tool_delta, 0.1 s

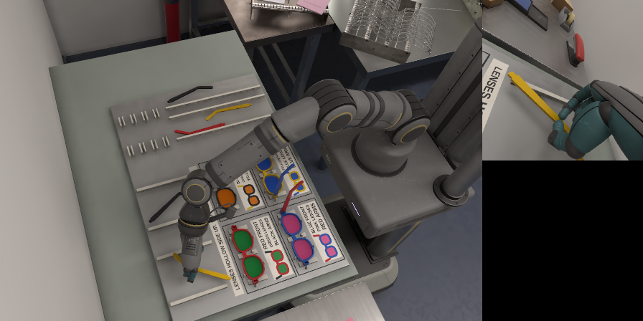R -21 1049 346, -1 100 -6, -16 -6 -99, 0, tips 15 30 91, 16 46 92, 5 38 53. Base. Camera 1088, 7 85 52, 100 -9 0

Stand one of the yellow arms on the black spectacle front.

R503490475507491505501t501506497i501495497m500500500 B500500500
